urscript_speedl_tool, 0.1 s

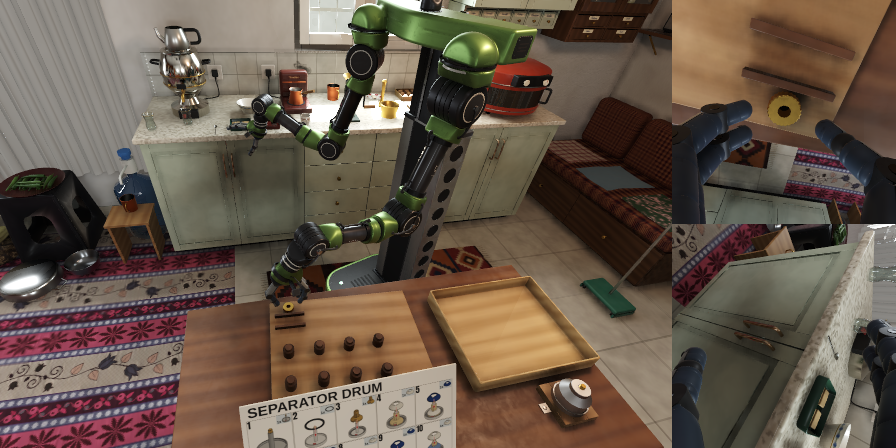R -406 751 1500, -74 62 26, -59 -79 20, 126, tips 0 -75 146, 12 74 147, -12 74 147. L -97 843 655, 0 100 0, -94 0 -35, 51, tips 0 35 145, 12 -34 147, -12 -34 147. Base. Camera 902, 4 64 77, 100 -6 0

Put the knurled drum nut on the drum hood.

speedl(in_tool([0.000, 0.000, 0.000, 0.00, 0.00, 0.00]), a=5) # right
rq_move(0) # right
set_thumb([0.000, 0.000, 0.000]) # right
set_index([0.000, 0.000, 0.000]) # right
set_middle([0.000, 0.000, 0.000]) # right
speedl(in_tool([0.004, 0.006, 0.081, 0.00, 0.00, 0.00]), a=5) # left
rq_move(170) # left
set_thumb([0.000, -0.047, -0.015]) # left
set_index([0.000, 0.032, -0.010]) # left
set_middle([0.000, 0.032, -0.010]) # left
set_base([0.000, 0.000, 0.00])
